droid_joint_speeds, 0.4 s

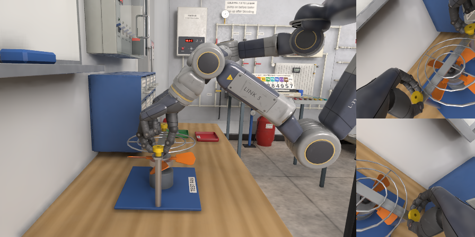R joints 32 83 -100 90 47 -66 73, 574 -110 166, -1 0 -100, 100 -5 -1, 19, tips 16 30 124, 23 64 125, 6 65 124, -10 41 57, -22 41 51. L joints -18 34 18 90 1 -87 -18, 571 123 167, 0 0 -100, -95 32 0, 20, tips 15 -29 124, 24 -62 125, 6 -65 125, -10 -41 57, -22 -42 51. Torso joints 537. Base. Camera 521 693 359, 1 -98 -21, -100 -1 2

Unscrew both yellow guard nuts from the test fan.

[0.27, 0.13, -0.11, -0.18, 1.13, 0.92, -2.10, 0.95, 0.000, 0.000, 0.000, 0.000, 0.000, 0.000, 0.000, 0.000, 0.000, 0.001, 0.004, -0.002, 0.000, 0.000, 0.000, -0.38, 0.03, -0.05, -0.06, -1.08, -0.03, 1.57, 0.95, -0.002, 0.015, 0.005, 0.001, -0.008, 0.001, 0.001, -0.011, 0.003, 0.002, -0.003, -0.003, 0.000, 0.000, 0.000, -0.002, 0.000, 0.000, 0.000]
